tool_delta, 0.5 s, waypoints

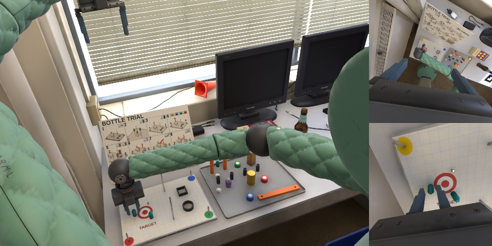R -279 803 657, 0 100 0, 94 0 34, 29. L -255 171 804, 0 100 0, 89 0 46, 110. Base. Camera 1585, -5 54 84, 100 10 0

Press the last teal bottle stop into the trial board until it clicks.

R496541451 L500499500500500500500 B500500500
